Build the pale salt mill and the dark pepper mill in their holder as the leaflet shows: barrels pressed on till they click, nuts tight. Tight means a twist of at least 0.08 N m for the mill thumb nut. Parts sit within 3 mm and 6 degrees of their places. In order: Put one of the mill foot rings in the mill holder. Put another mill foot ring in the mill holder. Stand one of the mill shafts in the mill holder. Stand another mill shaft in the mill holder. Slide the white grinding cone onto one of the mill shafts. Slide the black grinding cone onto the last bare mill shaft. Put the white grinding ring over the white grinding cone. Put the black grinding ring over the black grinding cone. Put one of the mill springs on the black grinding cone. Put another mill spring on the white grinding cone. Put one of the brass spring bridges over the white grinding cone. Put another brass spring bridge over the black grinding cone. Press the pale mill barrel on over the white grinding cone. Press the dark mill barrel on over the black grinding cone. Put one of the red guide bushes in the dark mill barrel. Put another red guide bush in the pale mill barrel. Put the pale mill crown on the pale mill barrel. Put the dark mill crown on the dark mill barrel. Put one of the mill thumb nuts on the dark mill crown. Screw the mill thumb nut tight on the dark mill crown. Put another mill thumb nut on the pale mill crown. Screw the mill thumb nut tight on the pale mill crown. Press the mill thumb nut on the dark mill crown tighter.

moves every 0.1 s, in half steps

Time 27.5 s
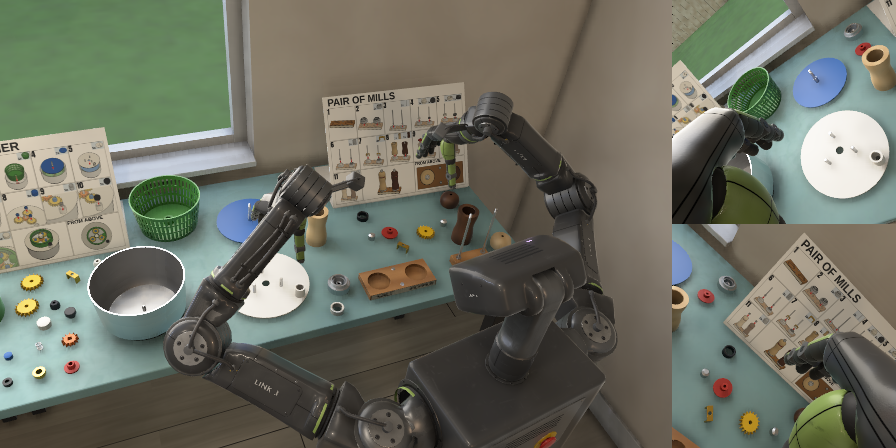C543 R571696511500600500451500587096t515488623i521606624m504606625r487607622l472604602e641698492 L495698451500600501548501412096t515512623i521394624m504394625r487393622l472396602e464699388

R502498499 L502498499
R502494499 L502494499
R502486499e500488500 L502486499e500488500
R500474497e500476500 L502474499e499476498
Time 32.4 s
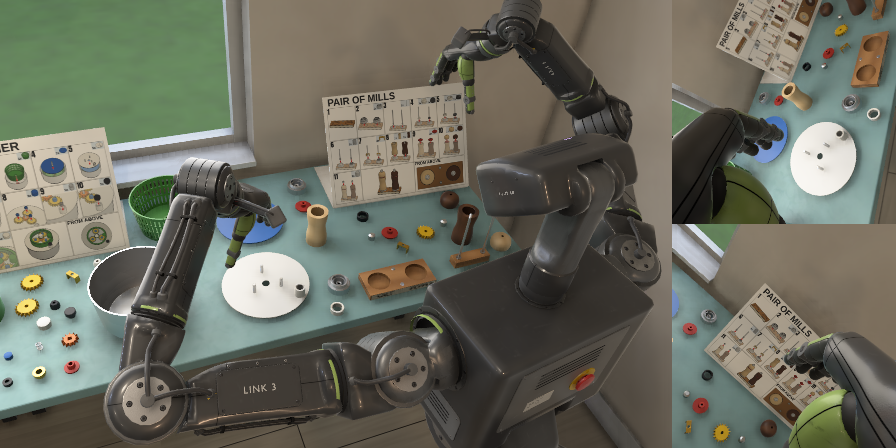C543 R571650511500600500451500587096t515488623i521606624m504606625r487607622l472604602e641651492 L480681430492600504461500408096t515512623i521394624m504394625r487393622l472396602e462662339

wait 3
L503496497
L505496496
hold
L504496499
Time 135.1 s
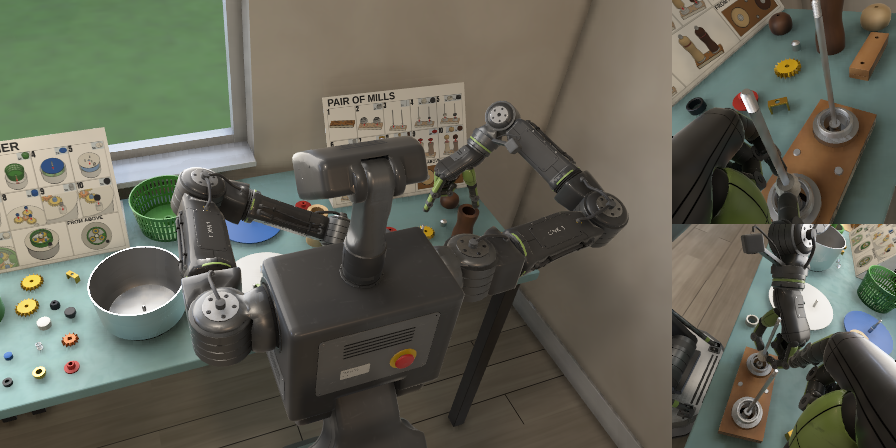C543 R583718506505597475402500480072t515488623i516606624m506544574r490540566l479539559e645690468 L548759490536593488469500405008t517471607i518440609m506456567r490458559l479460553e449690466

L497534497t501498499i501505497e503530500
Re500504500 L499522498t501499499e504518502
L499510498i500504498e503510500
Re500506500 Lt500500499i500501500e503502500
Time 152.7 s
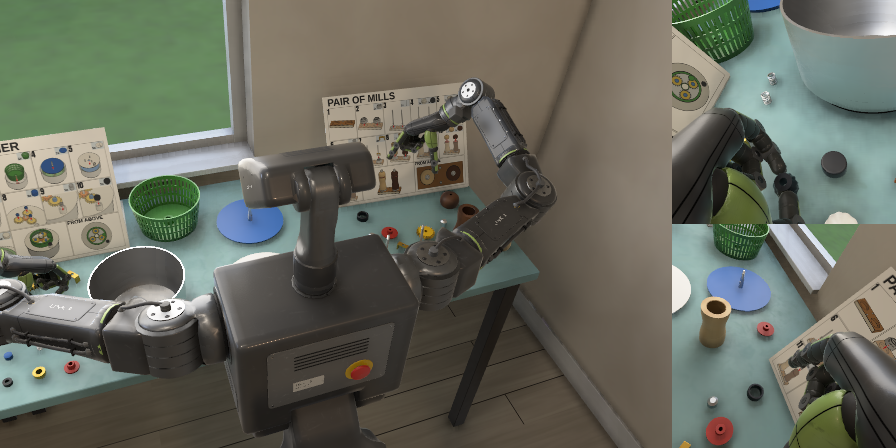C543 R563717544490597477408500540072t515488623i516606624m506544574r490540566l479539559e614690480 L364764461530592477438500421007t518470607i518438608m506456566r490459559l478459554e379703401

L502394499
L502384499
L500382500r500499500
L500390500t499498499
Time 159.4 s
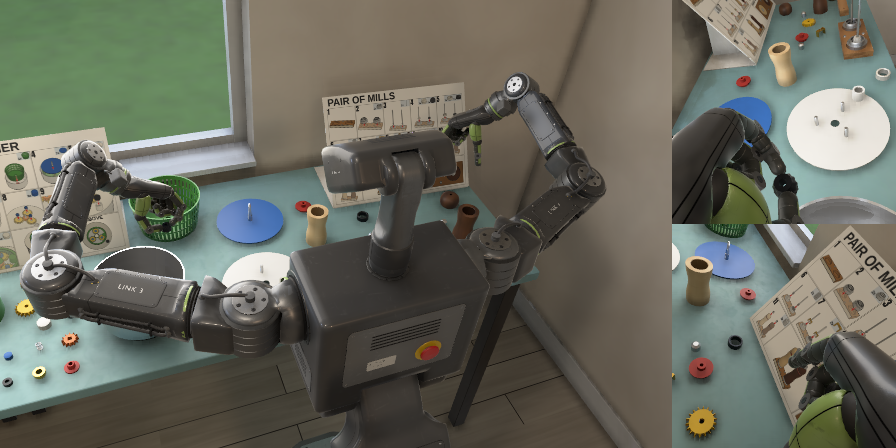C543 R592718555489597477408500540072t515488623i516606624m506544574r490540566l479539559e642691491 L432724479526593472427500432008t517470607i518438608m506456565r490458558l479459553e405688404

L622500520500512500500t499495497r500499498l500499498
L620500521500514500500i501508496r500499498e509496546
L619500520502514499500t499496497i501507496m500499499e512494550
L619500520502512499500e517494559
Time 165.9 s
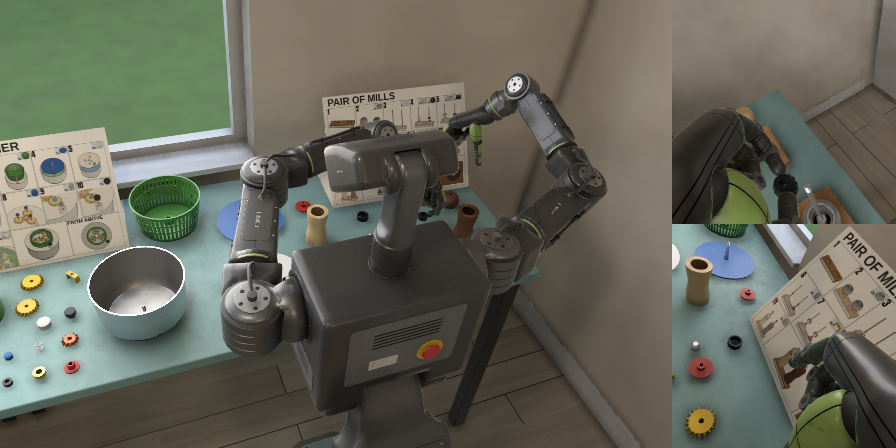C543 R592718555489597477408499540072t515488623i516606624m506544574r490540566l479539559e642691491 L569727503507592463402500480008t517470607i518438608m506456566r490458558l478459553e480686473

L500498487
L500498487
L500500487
L500500487
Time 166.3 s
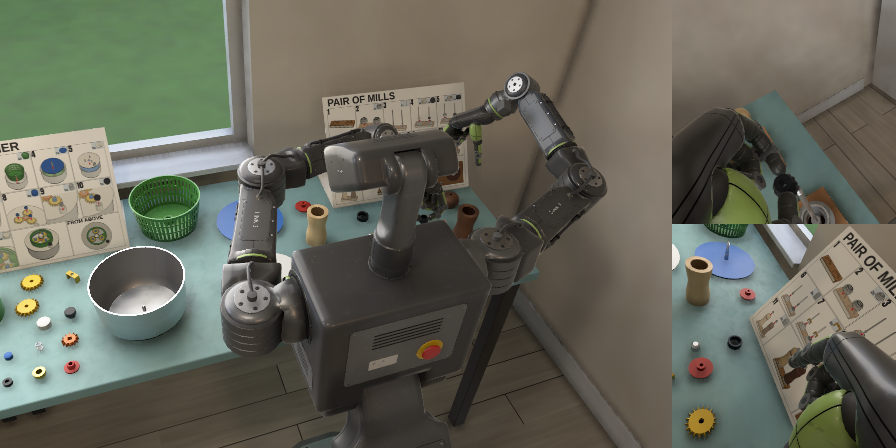C543 R592718555489597477408499540072t515488623i516606624m506544574r490540566l479539559e642691491 L569728501508592463402500480008t517470607i518438608m506456566r490458558l478459553e479686473

L500498487
L500498487
L500502490
L498506494
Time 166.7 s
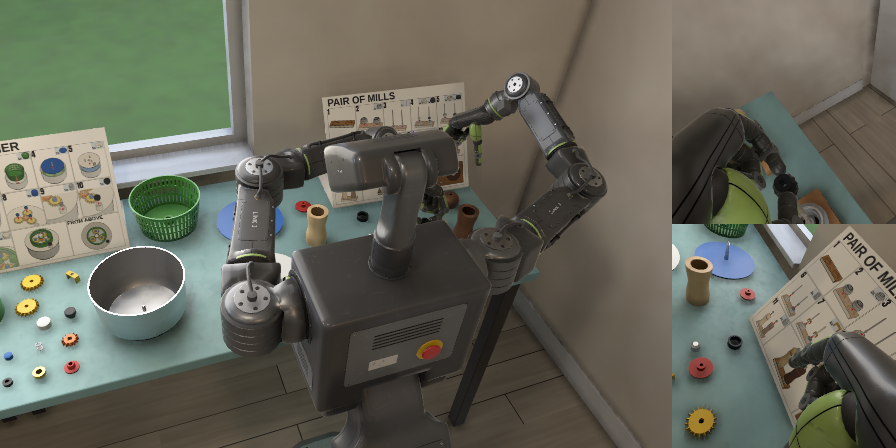C543 R592718555489597477408499540072t515488623i516606624m506544574r490540566l479539559e642691491 L570728499508592463402500480008t517470607i518438608m506456566r490458558l478459553e478686473

L497508497t500498498i501504498m500500501r500500501l501500501
L497508497
L499506496
hold
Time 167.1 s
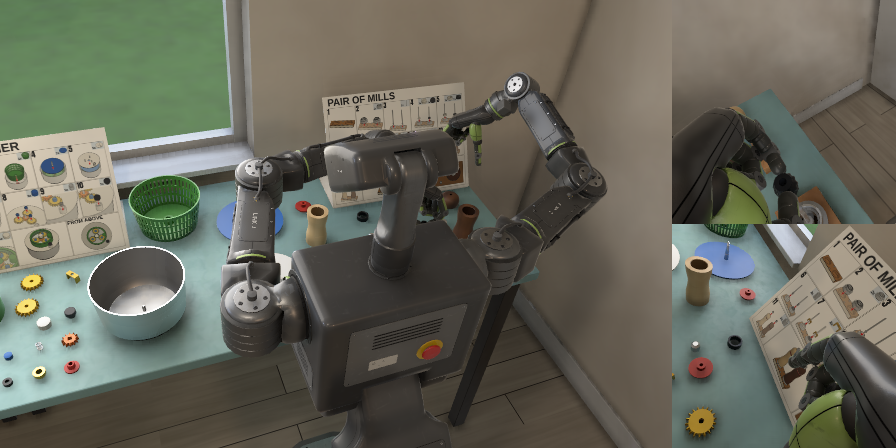C543 R592718555489597477408499540072t515488623i516606624m506544574r490540566l479539559e642691491 L570730498508592463402500480008t517470607i518438608m506456567r490458559l479459554e478688473

hold
hold
L499498498
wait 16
L499510496
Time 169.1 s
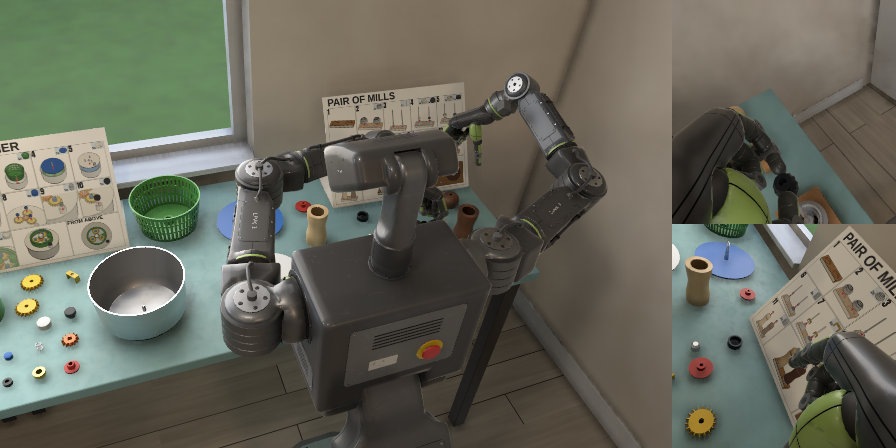C543 R592718555489597477408499540072t515488623i516606624m506544574r490540566l479539559e642691491 L570731499508592463402500480008t518470607i518438608m506456567r490458559l479459554e478688473

L502524496
L502546496e508522501
L505564496e514536501
L503578495e510562497
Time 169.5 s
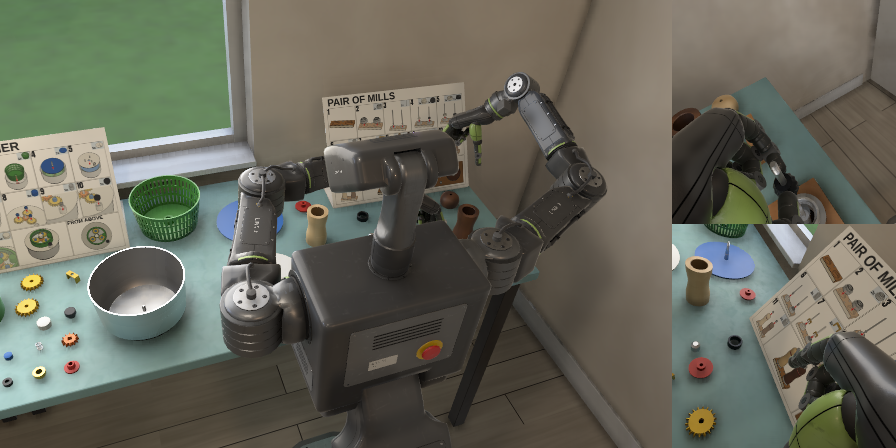C543 R592718555489597477408499540072t515488623i516606624m506544574r490540566l479539559e642691491 L571743499508592462402500480008t518470607i518438608m506456567r490458559l479459554e479693473

L503582495
L503578495
L502572496e515560490
L500554497e514550491
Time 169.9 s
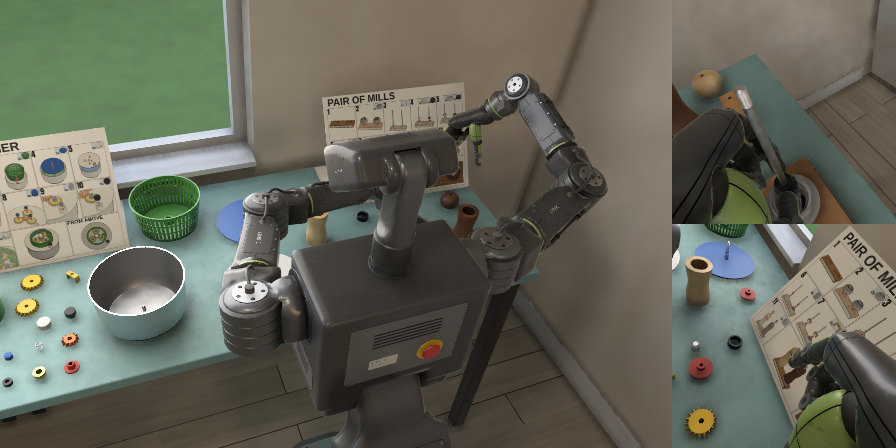C543 R592718555489597477408499540072t515488623i516606624m506544574r490540566l479539559e642690491 L571759498508592462402500480007t517470607i518438608m506456567r490458559l479459554e481707472

L500536497
L499520496
L497510497t499499499i500503499
Lt500500499i500501500
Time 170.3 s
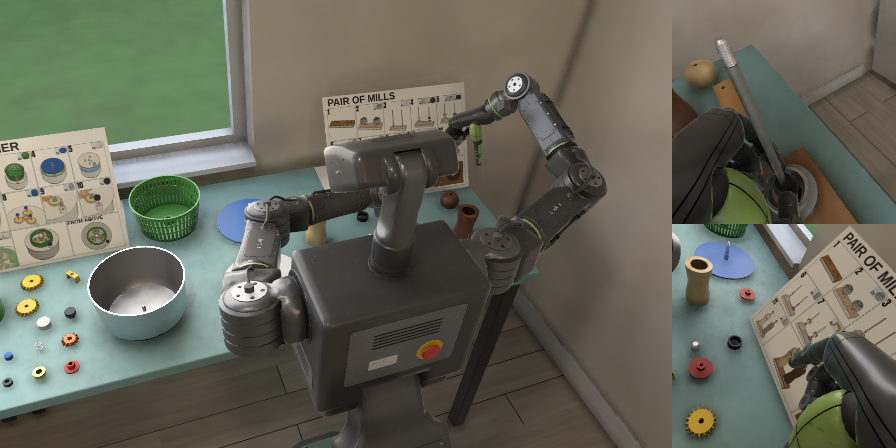C543 R592718555489597477408499540072t515488623i516606624m506544574r490540566l479539559e642691491 L571764498508592463402500480007t517470607i518438608m506456567r490458559l479459554e482711471

Lt500501500i500499500
Lt500504500i500497500
Lt500506501i500494500
Lt500504500m500501503r500500502l500501502
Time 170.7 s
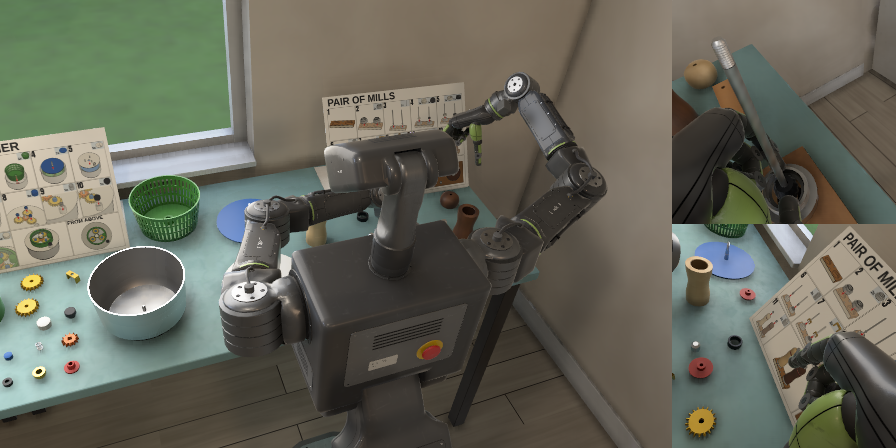C543 R592718555489597477408499540072t515488623i516606624m506544574r490540566l479539559e642691491 L571764498508592463402500480014t517474607i518434608m506456567r490458560l479459554e482711471

Li499496499m500501505l500502503
Lm500500506
Lm500500504r500500502l501501503
Lr500500502l500500502
Lm500500501
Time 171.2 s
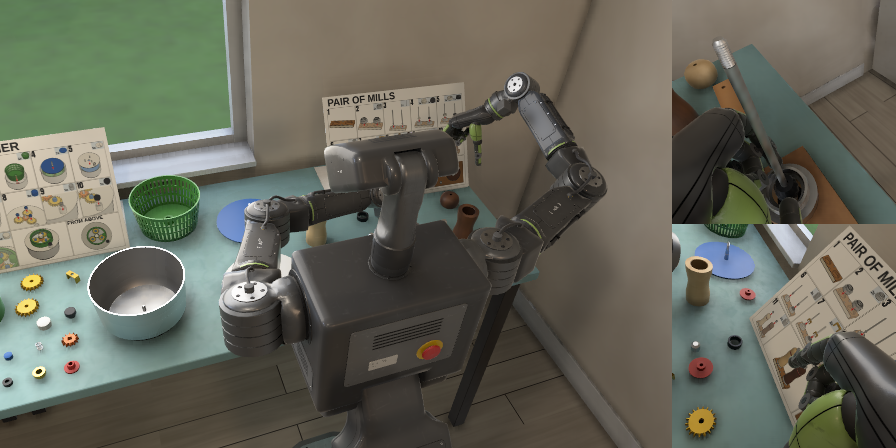C543 R592718555489597477408499540072t515488623i516606624m506544574r490540566l479539559e642691491 L571764498508592463402500480016t517475606i517432607m506457573r490458562l479461557e482711471

Lr500500502l500500502
Lm500500501
hold
Lr500501501
hold
Lr500501501
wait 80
L499490498
L499482498
